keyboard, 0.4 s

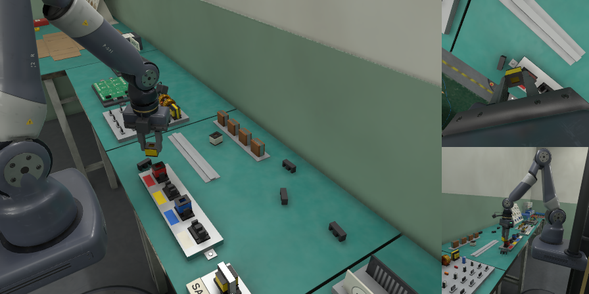R -216 521 753, -6 100 8, 99 7 -10, 33. Base. Camera 618, -3 58 82, 100 5 0

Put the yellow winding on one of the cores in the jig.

> d38 r4 s32 i2 q16 j2 x33
